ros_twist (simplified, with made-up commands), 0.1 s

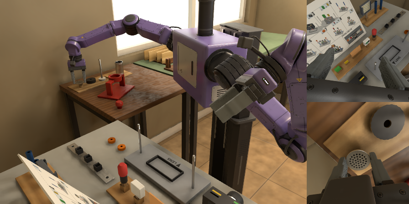R 577 -511 48, 3 -1 -100, -100 3 -3, 49. L 260 489 294, 79 -11 -60, -36 -87 -32, 94. Base. Camera 541 941 577, -24 -86 -44, -96 29 -4

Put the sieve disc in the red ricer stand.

right_twist: {linear: {x: -0.068, y: 0.049, z: 0.161}, angular: {x: -0.27, y: -0.52, z: 0.03}}
right_gripper: {position: 0.046}
left_twist: {linear: {x: 0.000, y: 0.000, z: 0.000}, angular: {x: 0.00, y: 0.00, z: 0.00}}
left_gripper: {position: 0.094}
cmd_vel: {linear: {x: 0.000, y: 0.000}, angular: {z: 0.00}}
